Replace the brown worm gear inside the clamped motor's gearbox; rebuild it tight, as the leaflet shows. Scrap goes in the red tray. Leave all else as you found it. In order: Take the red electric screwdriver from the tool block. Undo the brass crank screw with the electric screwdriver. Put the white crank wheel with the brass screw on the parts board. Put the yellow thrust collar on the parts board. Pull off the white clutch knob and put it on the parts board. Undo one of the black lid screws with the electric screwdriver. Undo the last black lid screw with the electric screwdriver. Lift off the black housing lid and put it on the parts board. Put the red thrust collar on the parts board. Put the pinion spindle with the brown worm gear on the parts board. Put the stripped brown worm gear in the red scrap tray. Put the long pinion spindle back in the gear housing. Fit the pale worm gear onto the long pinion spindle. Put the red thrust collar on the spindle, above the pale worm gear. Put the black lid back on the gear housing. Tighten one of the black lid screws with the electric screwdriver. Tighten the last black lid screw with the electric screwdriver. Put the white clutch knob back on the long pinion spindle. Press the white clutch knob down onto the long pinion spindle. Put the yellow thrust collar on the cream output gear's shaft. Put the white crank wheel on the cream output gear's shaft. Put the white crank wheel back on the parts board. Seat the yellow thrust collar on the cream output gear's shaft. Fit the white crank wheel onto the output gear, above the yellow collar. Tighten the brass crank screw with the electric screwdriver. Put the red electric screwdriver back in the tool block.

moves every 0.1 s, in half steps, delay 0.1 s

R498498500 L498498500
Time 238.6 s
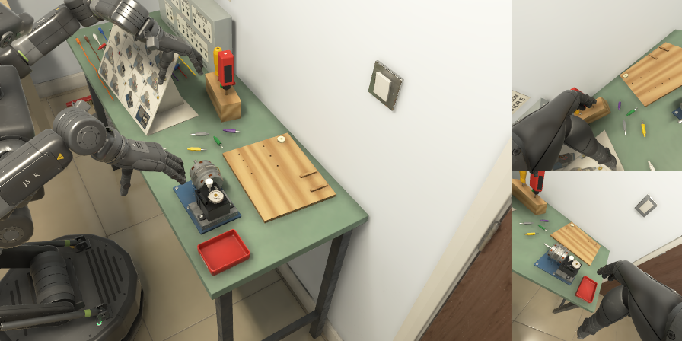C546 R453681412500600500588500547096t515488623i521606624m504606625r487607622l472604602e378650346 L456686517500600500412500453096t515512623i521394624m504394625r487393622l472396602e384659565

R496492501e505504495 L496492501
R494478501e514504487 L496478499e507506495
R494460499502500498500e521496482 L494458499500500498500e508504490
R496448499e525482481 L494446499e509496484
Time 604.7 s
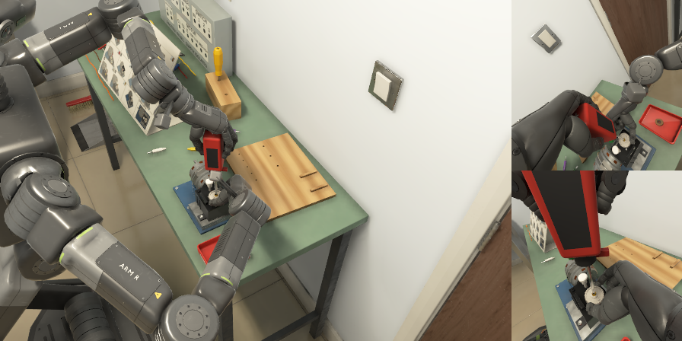C546 R485727442439574528541500591018t515525624i515570625m506545563r490543556l478542551e479687333 L485687441506600498400505493035t506479623i522431625m505428626r486433622l473433609e425639514

hold
Ri507464484 L496506501t499463486i500525492r501498501
hold
L496504501t494463486r501496501
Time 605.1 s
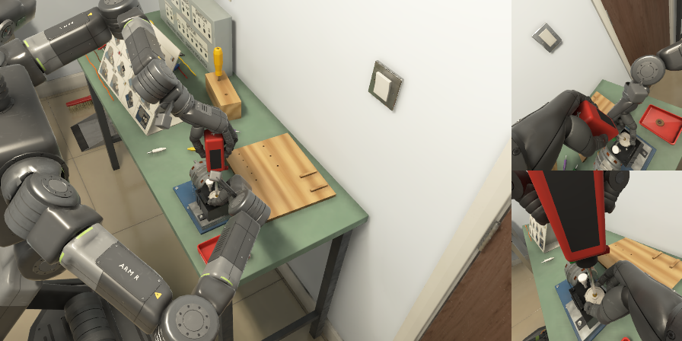C546 R485727442439574528541500591018t518524625i515568625m506545563r490543556l478542551e479687333 L485686441506600497401505491036t515478624i521427625m504428625r486436621l473433609e425639514

Rt500539484 L496504499500504500500
Lt495464486r501500500
Lt494464486r500502500
L496506501t495464487i498525493r501504499
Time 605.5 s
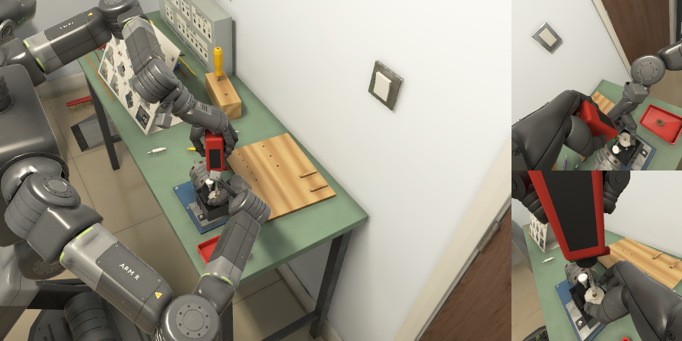C546 R485727442439574528542500591018t519524625i515568625m506545563r490543556l478542551e479687333 L485686441505600497401505491036t511478623i523428625m505427625r487433622l473433609e425639514

hold
Lt501464488i498521494m500516495r501504499
Rt498539483 L496504501
Lt506464488r501505499
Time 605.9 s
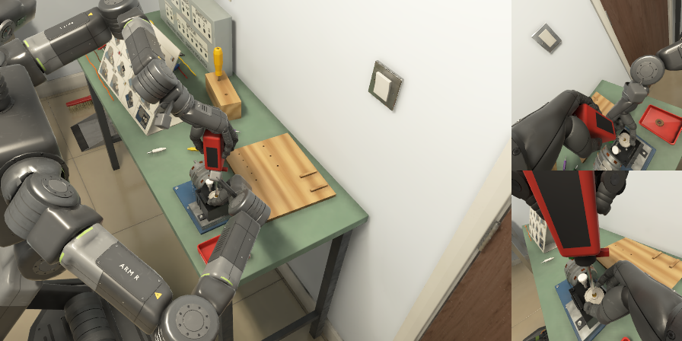C546 R485727442439574528542500591018t519524625i515568625m506545563r490543556l478542551e479687333 L485687441506600497400506492034t502479622i522432625m505427625r487433623l473433609e425639514

hold
hold
L494506501500504502500t503462487m500514495r501501500
hold
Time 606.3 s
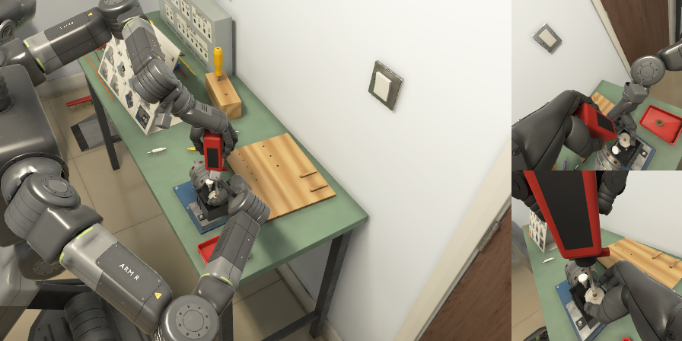C546 R485727442439574528542500591018t518524625i515568625m506545563r490543556l478542551e479687333 L485686441506600497400506492035t506480623i522431626m505428625r487434622l473433609e425639514

Rt498539483 Li499522492r500498500
L496506501
Lt500464487r501501499
Li498523493r501504499
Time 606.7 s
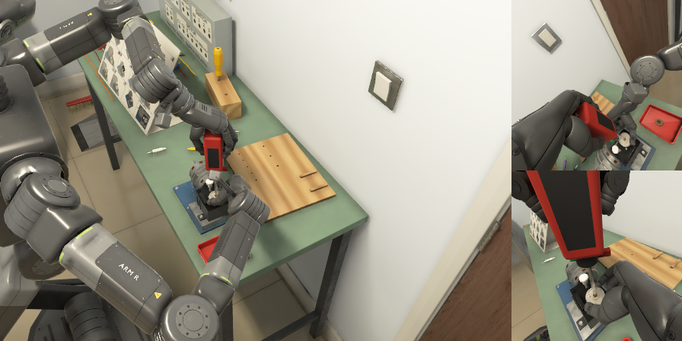C546 R484727442439574528541500591018t518524625i515568625m506545563r490543556l478542551e479687333 L485686441505600497400505492035t508479623i522429625m505427626r486433622l473433609e425639514

hold
Rt497539483 L496504501
hold
hold
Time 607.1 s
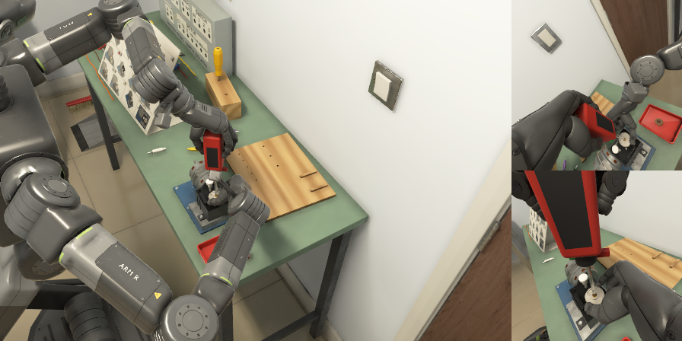C546 R485727442439574528542500591018t518524625i515568625m506545563r490543556l478542551e479687333 L485687441505600497400505492035t503478623i522431625m506427626r486433622l473433609e425639514

L496506501
hold
Lt506464488i499520494r501506498
Rt496539483i506464484 L496506501500504500500
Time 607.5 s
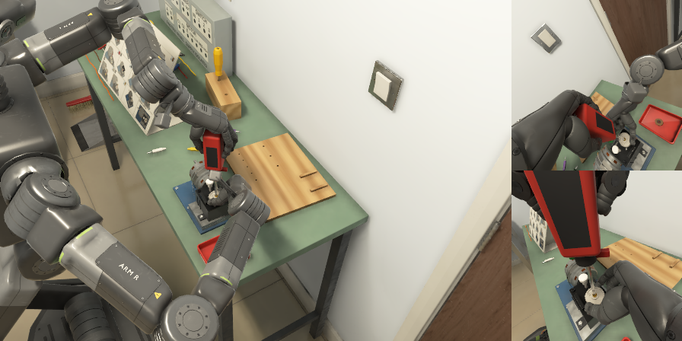C546 R485727442439574528542500591018t517524625i515568625m506545563r490543556l478542551e479687333 L485687441505600497400505493034t502478622i522431625m506427626r486433623l473433609e425639514

hold
hold
Li499522493r501501500
L498504500
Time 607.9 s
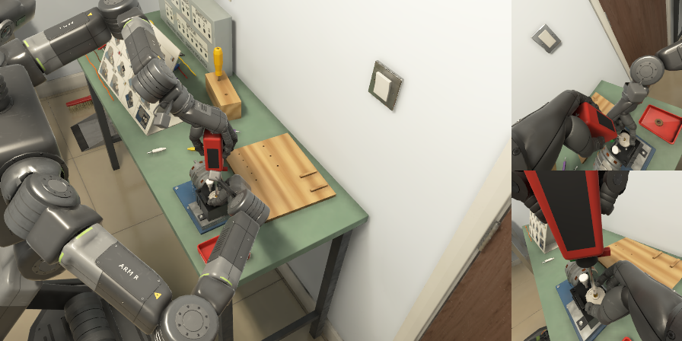C546 R484727442439574528542500591017t516525624i517568625m506545563r490543556l478542551e479687333 L485686441506600497400506493035t507479623i522430626m506428625r486435622l473433609e425639514

hold
L498506500r501504499
hold
hold
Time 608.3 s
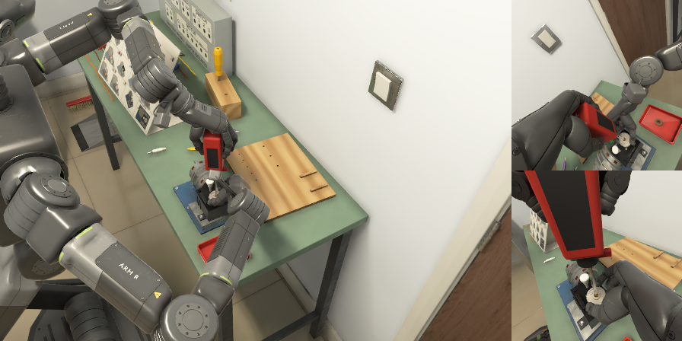C546 R484727442439574528542500591017t515525624i518568625m506545563r490543556l478542551e479687333 L485686441506600497400506493035t506479623i523430625m506428625r487434622l473433609e425639514

Lt500463487r501501500
R498498500500500500500 L498496500500500500500t496463486i498524492r500498500
hold
Rt502537484i503466484 Lt497464487r501501499
